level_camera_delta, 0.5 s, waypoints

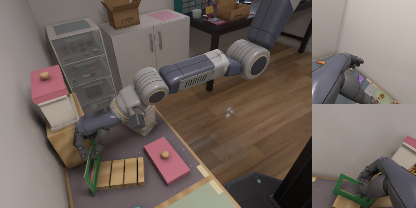R -203 400 303, -32 92 -23, -94 -34 -7, 0, tips 15 38 125, 24 53 126, 6 52 126, -10 40 66, -22 39 59. L 214 240 -57, -86 50 3, 11 13 99, 96, tips 15 12 123, 21 -106 124, 4 -106 125, -13 -107 122, -28 -104 102. Base. Camera 511, -5 63 77, 100 8 0

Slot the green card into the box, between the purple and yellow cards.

R534463500500486495499t502517494i498494496m499492496r500500495l502501495 L500500500500500500500 B500500500
